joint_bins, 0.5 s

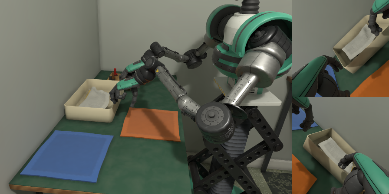R joints 24 37 -35 123 16 -79 40, 479 -137 118, 12 -2 -99, 99 11 11, 59, tips 15 10 124, 24 84 125, 7 84 125, -10 40 66, -22 39 59. L joints 42 36 -55 116 19 -77 49, 491 59 120, 12 0 -99, -97 22 -12, 59, tips 15 -10 124, 24 -84 125, 6 -84 126, -10 -40 66, -21 -39 59. Torso joints 299. Base. Camera 392 895 557, 1 -90 -44, -100 -3 4

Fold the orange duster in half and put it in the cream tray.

105 119 97 154 95 106 155 174 128 126 128 128 130 128 128 130 128 128 128 128 128 128 128 87 180 135 176 131 140 142 174 128 130 128 128 126 128 128 126 128 128 128 128 128 128 128 127 128 128 128
